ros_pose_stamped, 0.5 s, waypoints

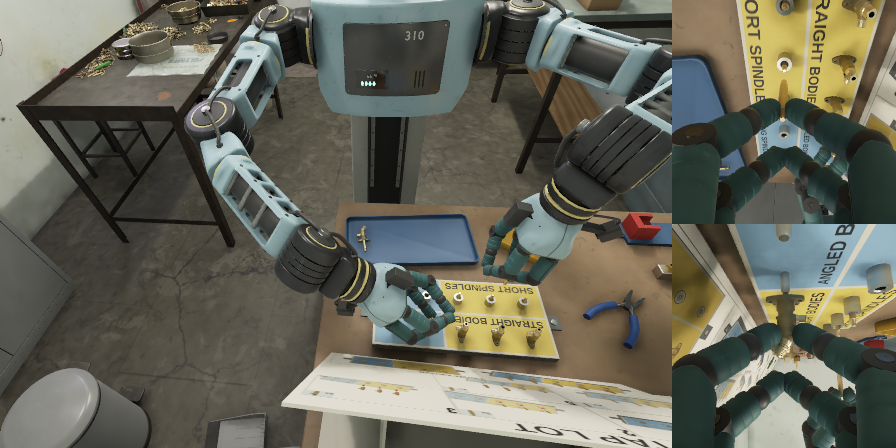R 577 73 74, 0 81 -59, -100 2 3, 5, tips 19 -9 130, 19 13 130, -19 5 130, -19 -5 130. L 515 163 120, -2 -25 -97, 100 -1 -2, 0, tips 19 8 131, 19 -9 131, -19 -5 130, -19 6 131. Base. Camera 845 -20 567, -67 -11 -74, -10 99 -6
right_pose: {position: {x: 0.5771, y: 0.0734, z: 0.0740}, orientation: {x: -0.618, y: 0.641, z: 0.327, w: 0.317}}
right_gripper: {position: 0.0054}
right_thumb: {thumb_x: 0.0189, thumb_y: -0.0088, thumb_z: 0.1302}
right_index: {index_x: 0.0186, index_y: 0.0127, index_z: 0.1301}
right_middle: {middle_x: -0.0186, middle_y: 0.0055, middle_z: 0.1295}
right_ring: {ring_x: -0.0186, ring_y: -0.0054, ring_z: 0.1300}
left_pose: {position: {x: 0.5148, y: 0.1634, z: 0.1198}, orientation: {x: 0.705, y: 0.698, z: -0.097, w: 0.081}}
left_gripper: {position: 0.0005}
left_thumb: {thumb_x: 0.0188, thumb_y: 0.0075, thumb_z: 0.1311}
left_index: {index_x: 0.0186, index_y: -0.0091, index_z: 0.1313}
left_middle: {middle_x: -0.0186, middle_y: -0.0049, middle_z: 0.1304}
left_ring: {ring_x: -0.0186, ring_y: 0.0062, ring_z: 0.1305}
base: {forward: 0.0000, left: 0.0000, turn_left: 0.000}

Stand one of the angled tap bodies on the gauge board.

right_pose: {position: {x: 0.5769, y: 0.0734, z: 0.0649}, orientation: {x: -0.619, y: 0.640, z: 0.332, w: 0.313}}
right_gripper: {position: 0.0000}
right_thumb: {thumb_x: 0.0189, thumb_y: 0.0005, thumb_z: 0.1263}
right_index: {index_x: 0.0186, index_y: -0.0033, index_z: 0.1231}
right_middle: {middle_x: -0.0186, middle_y: -0.0081, middle_z: 0.1223}
right_ring: {ring_x: -0.0186, ring_y: 0.0092, ring_z: 0.1226}
left_gripper: {position: 0.0000}
left_thumb: {thumb_x: 0.0187, thumb_y: -0.0024, thumb_z: 0.1270}
left_index: {index_x: 0.0186, index_y: 0.0078, index_z: 0.1234}
left_middle: {middle_x: -0.0186, middle_y: 0.0088, middle_z: 0.1236}
left_ring: {ring_x: -0.0186, ring_y: -0.0058, ring_z: 0.1244}
